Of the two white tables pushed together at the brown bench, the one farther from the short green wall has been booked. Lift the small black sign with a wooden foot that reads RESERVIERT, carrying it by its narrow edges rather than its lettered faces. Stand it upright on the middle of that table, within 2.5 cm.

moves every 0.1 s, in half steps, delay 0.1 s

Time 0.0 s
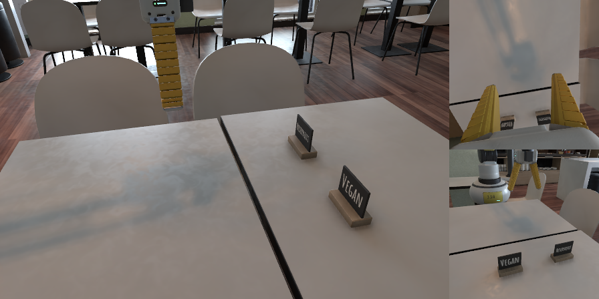C533 R475550371500600500479500598111e383440336

hold
R507500504
R520500510501500498500
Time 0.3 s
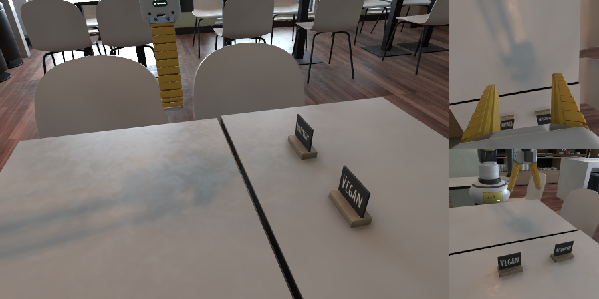C533 R475550371500600500479500598111e383440336

R538502519502500494500
R557504526503500490500
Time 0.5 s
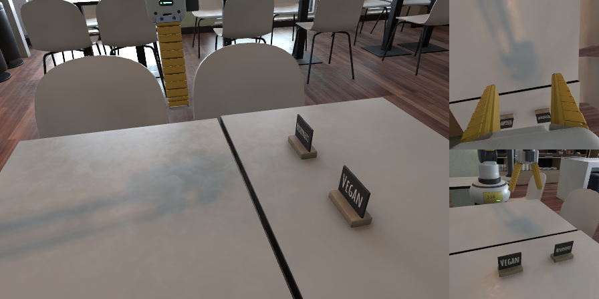C533 R478550373501600500479500598111e384441337

R573506535503500488500
R590510542504500487500
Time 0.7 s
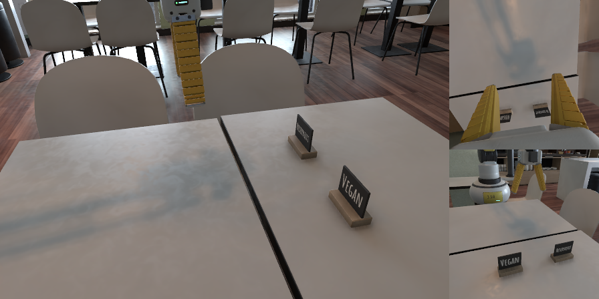C533 R485550376505600501479500598111e387444338

R595516545502500484500
R597522546502500484500
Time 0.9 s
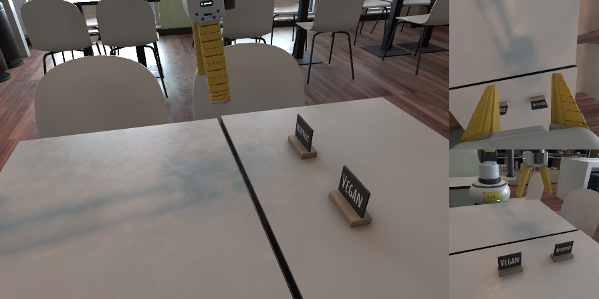C533 R495552381509600502479500598111e392448341

R597526546505500483500
R596532543505500483500
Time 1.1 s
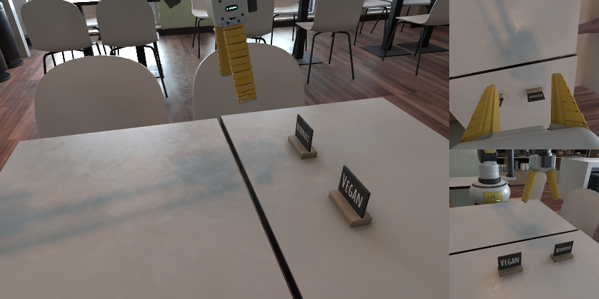C533 R506554386514599503479500598111e398454344

R592540542505500483500
R590548542505500483500
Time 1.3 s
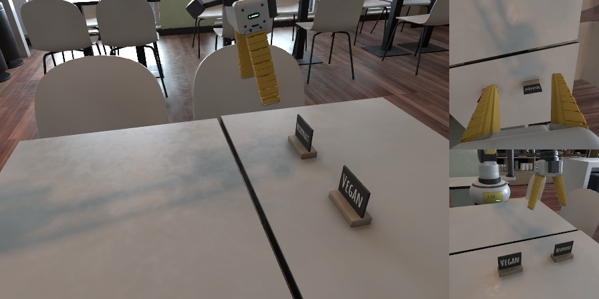C533 R516558390520598504479500598111e404461347

R581550537504500485500
R567548529503500488500
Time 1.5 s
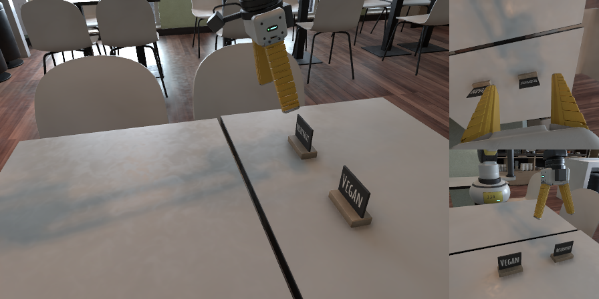C533 R523562393524597505479500598111e410469349

R550544520
R536538514
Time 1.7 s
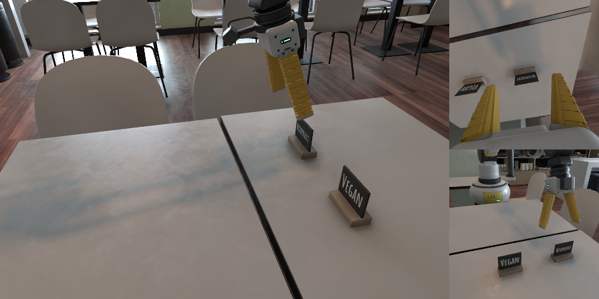C533 R532568397527596506479500598111e414478351

R525528509
R515518506
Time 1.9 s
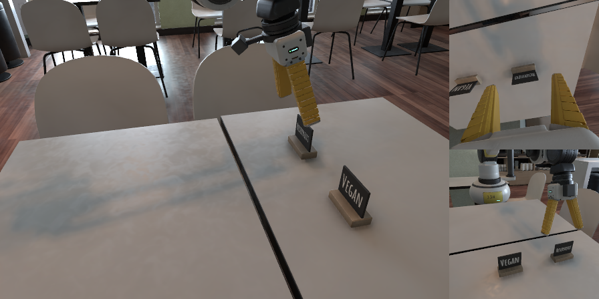C533 R535572398528596506479500598111e417485352

R508510502
hold
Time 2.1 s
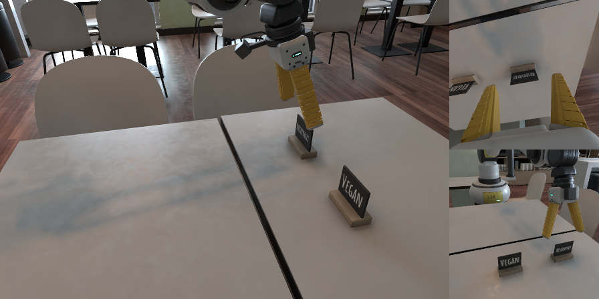C533 R537574399528596506479500598111e418488353

R500500500
hold
hold
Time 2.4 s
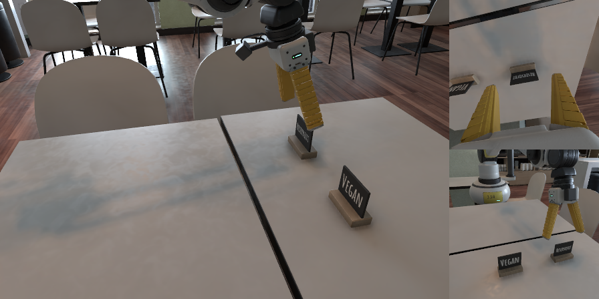C533 R537574399528596506479500598111e419489353

R504512501
R512532503
R517548505
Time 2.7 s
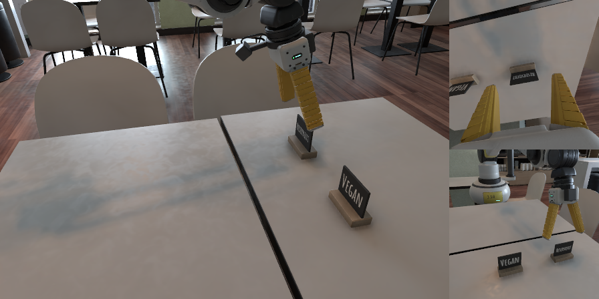C533 R537574399529596506479500598111e419490353

R517554505
R512544503
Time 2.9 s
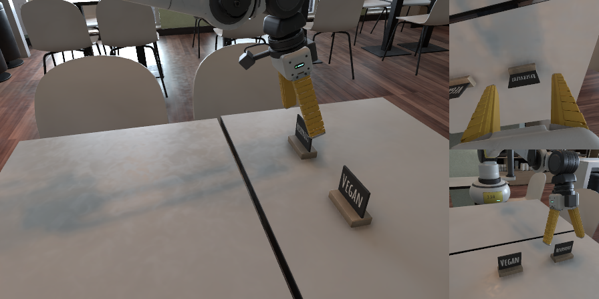C533 R539579399528596506479500598111e421495354

R508528500
R504514499
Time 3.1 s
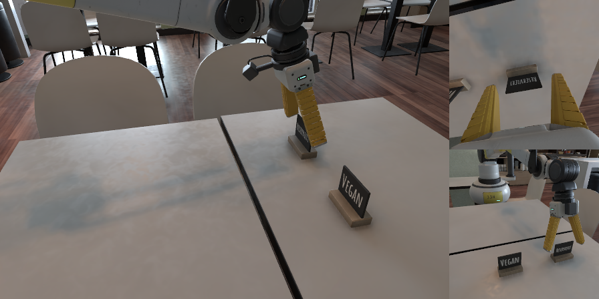C533 R541585400528596506479500598111e422501354

hold
hold
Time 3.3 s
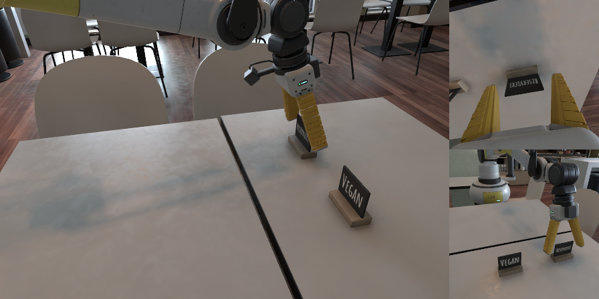C533 R541587400528596506479500598111e422503354

R500500500500500500460
R500500500500500500460
R500500500500500500460
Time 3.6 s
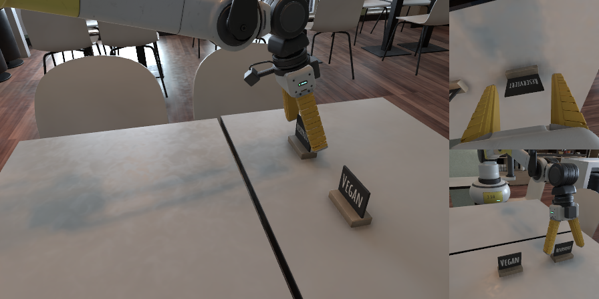C533 R541587400528596506479500598111e422503354

R500500500500500500460
hold
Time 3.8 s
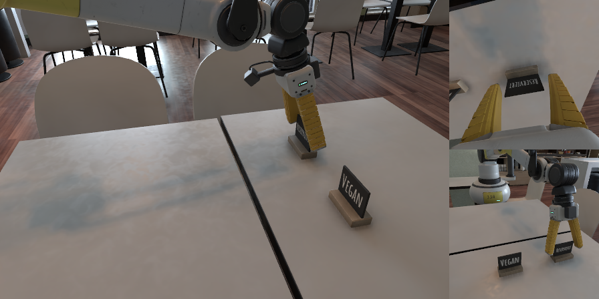C533 R541587400528596506479500598088e422503354

hold
hold
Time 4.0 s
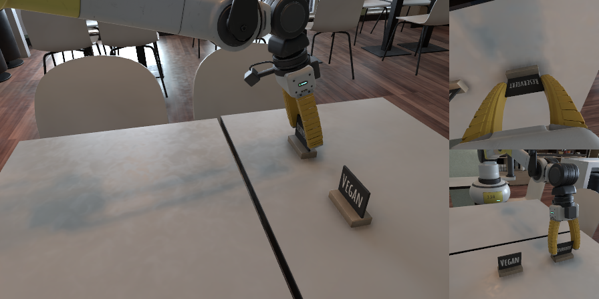C533 R541587400528596506479500598074e422503354

R500498500500500500493
hold
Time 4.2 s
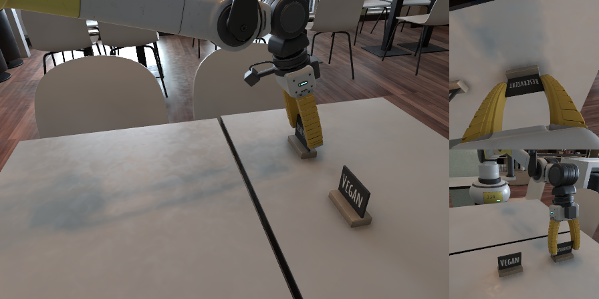C533 R541587400528596506479500598074e422503354

hold
R500500500500500500504
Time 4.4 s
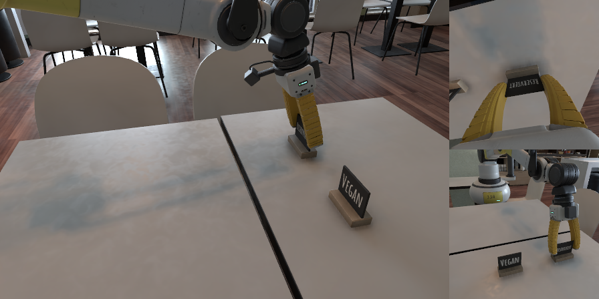C533 R541587400528596506479500598074e422503354

hold
hold
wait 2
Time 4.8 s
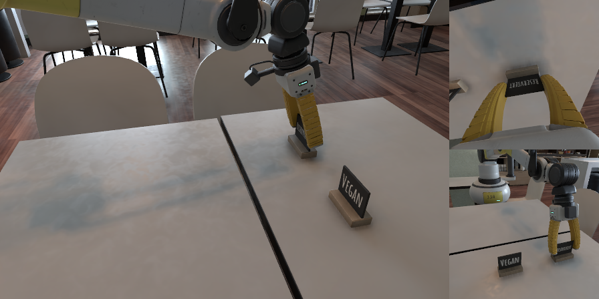C533 R541587400528596506479500598074e422503354

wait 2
R498490499
R495478496
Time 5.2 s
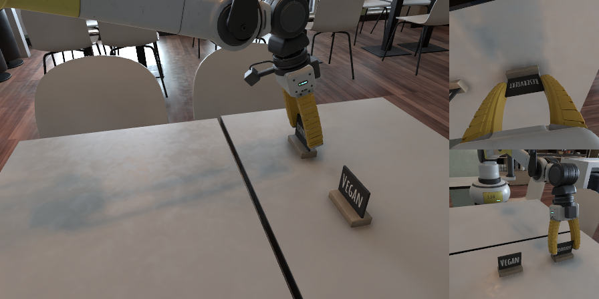C533 R541587400528596506479500598074e422503354

R486466490
R472460482
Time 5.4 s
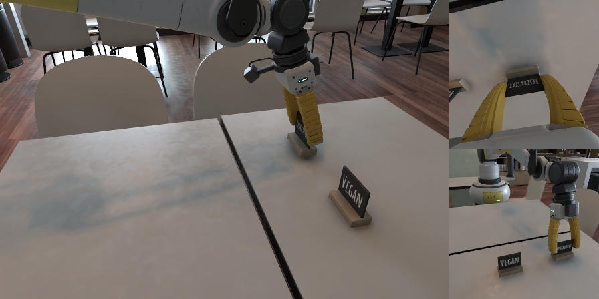C533 R541585400528596506479500598074e422500354

R453462468
R436470455
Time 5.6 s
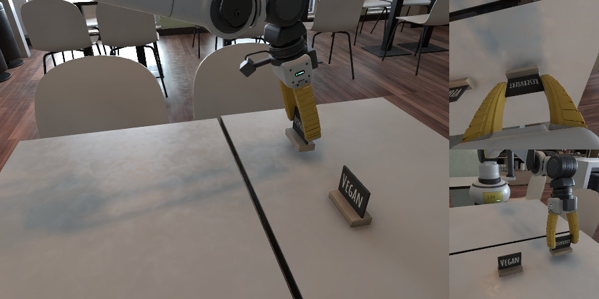C533 R538581398529596507479500598074e420492353

R424482446
R418492442
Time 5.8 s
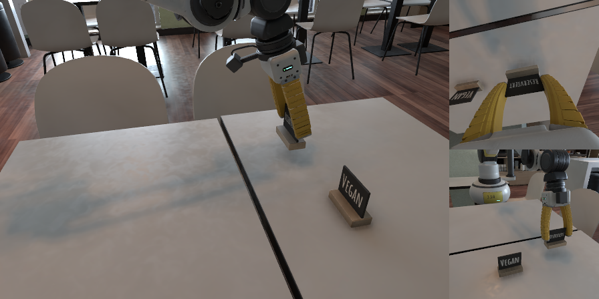C533 R531577393529595507479500598074e415479350

R417498440
R413500439
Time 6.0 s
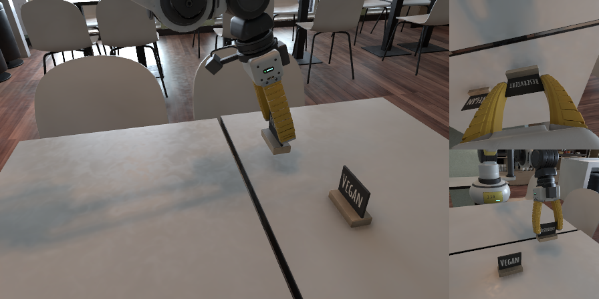C533 R522576387530595507479500598074e410469347

R411500438
R411500438
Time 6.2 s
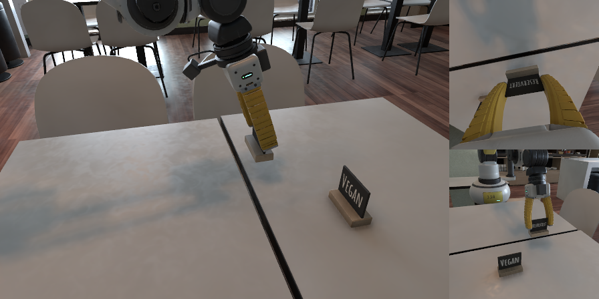C533 R512576380530595507479500598074e406461344

R415500441
R415500441
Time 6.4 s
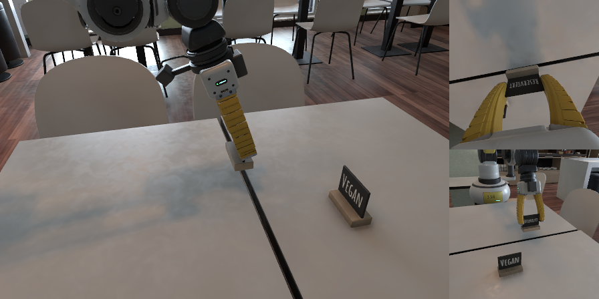C533 R503576374530595507479500598074e400455341

R413500439
R415502439
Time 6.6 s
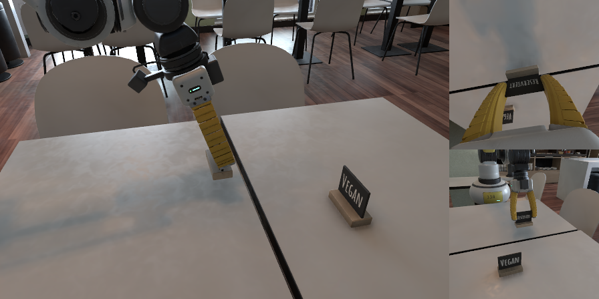C533 R493576367530595507479500598074e395450338

R415502439
R417500440
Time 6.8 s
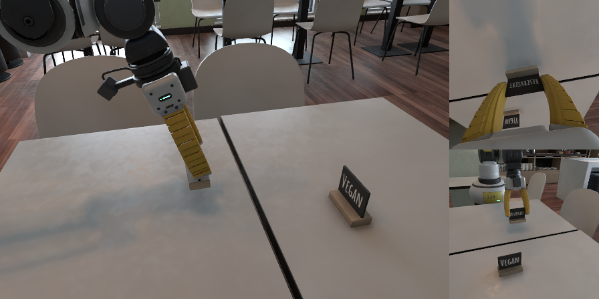C533 R483576361529595507479500598074e391445335

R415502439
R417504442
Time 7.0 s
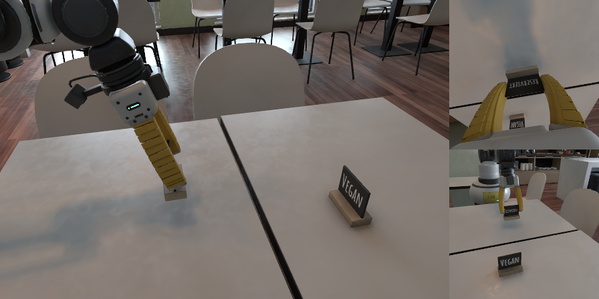C533 R474576354529595507479500598074e386441332

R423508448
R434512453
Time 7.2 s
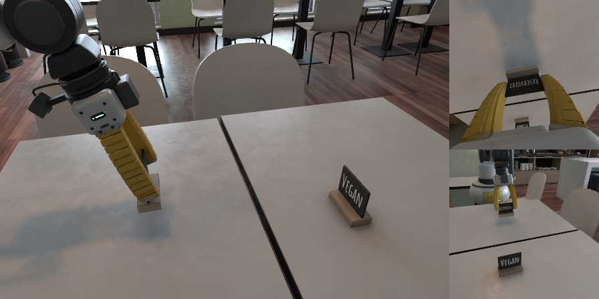C533 R465577348529595507479500598074e381439329

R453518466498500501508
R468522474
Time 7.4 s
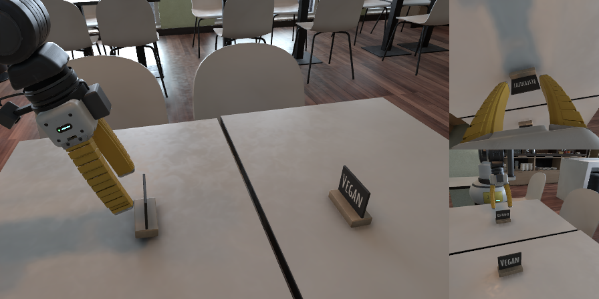C533 R457578343529595507479499598069e379437327

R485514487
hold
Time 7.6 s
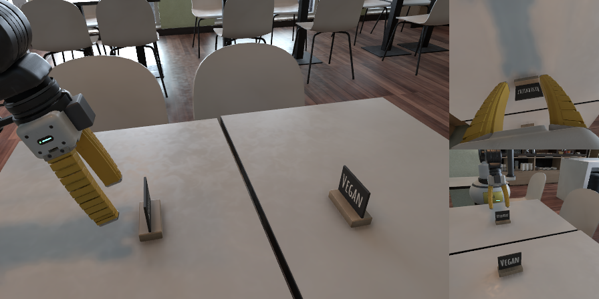C533 R453580340529595506479500598069e380437326

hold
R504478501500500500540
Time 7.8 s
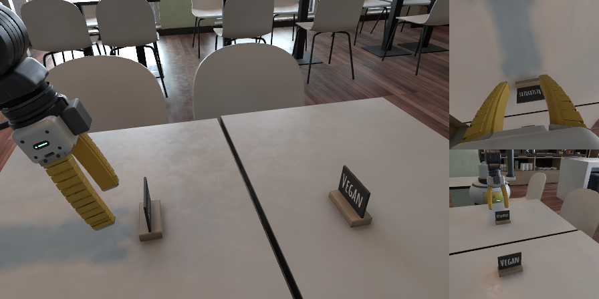C533 R452581339529596506479500598068e380438326

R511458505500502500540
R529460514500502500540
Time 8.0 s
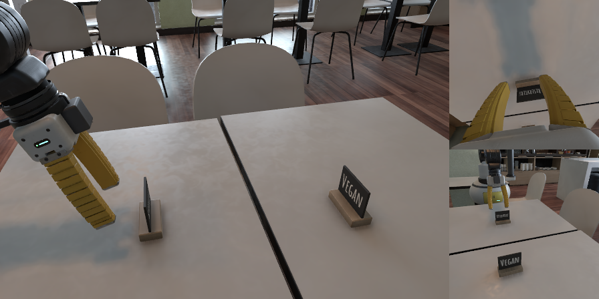C533 R453579340529596506479500598068e378437326

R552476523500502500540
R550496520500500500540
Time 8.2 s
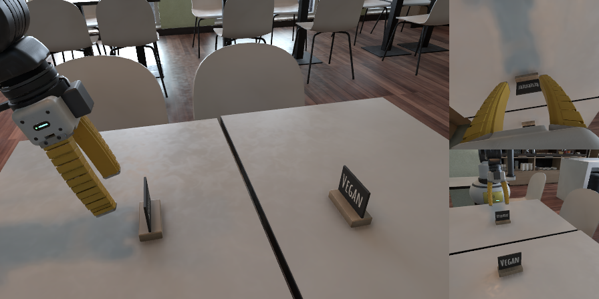C533 R455574341529596505480500598068e374435326

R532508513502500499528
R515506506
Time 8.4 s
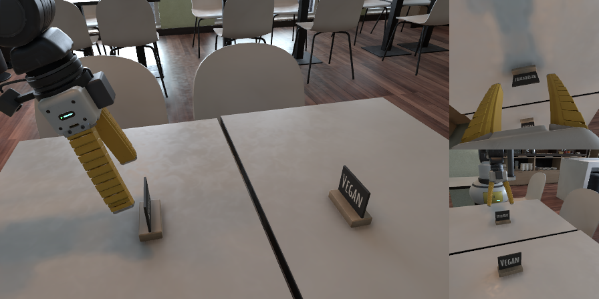C533 R461574343528596505480501598107e377436327

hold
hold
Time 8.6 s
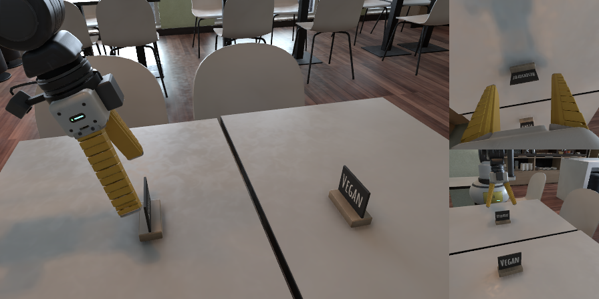C533 R463574344528596506480500598111e379437327

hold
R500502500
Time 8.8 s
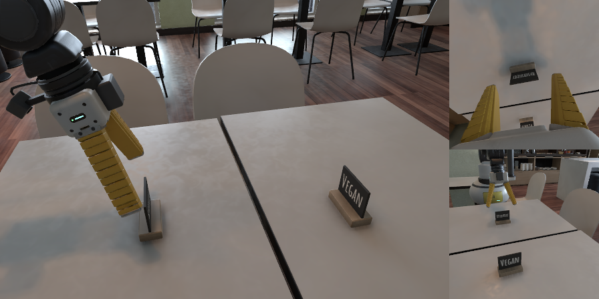C533 R463574344529596506480500598111e379437327

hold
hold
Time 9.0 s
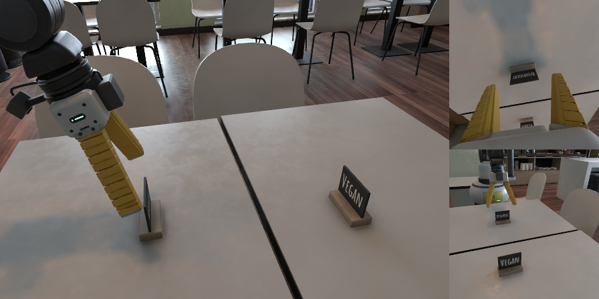C533 R463574344529596506480500598111e379437327

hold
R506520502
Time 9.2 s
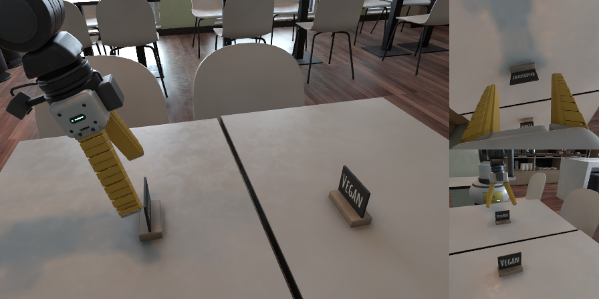C533 R463575344529596506480500598111e379437327

R512540503498500499500
R517550505
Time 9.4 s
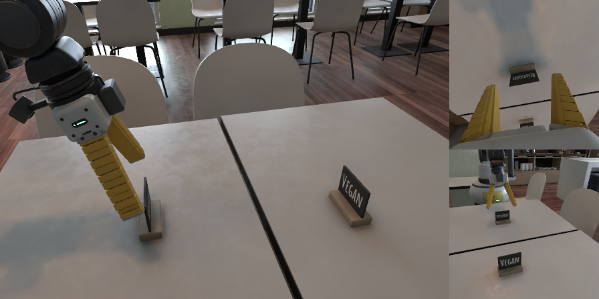C533 R463576344529596506480500598111e380438327

R515546504499500502500
R510536503
